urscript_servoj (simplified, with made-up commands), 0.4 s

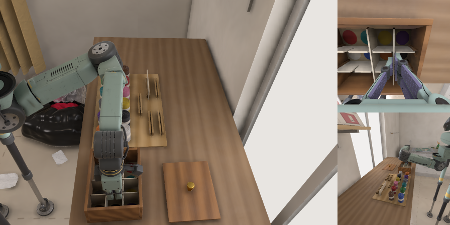R joints -27 107 82 117 71 89 -92, 573 -239 69, 0 -1 -100, 1 -100 1, 2. Torso joints 580. Base. Camera 627 -675 887, 13 68 -72, 99 -10 8
servoj([-0.4674, 1.8667, 1.4311, 2.0425, 1.2431, 1.5495, -1.6009])
rq_move(251)
set_torso([0.580])
set_base([0.000, 0.000, 0.0000])

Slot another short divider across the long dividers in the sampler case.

servoj([-0.4678, 1.8673, 1.4308, 2.0437, 1.2441, 1.5489, -1.6020])
rq_move(229)
set_base([0.000, 0.000, 0.0001])
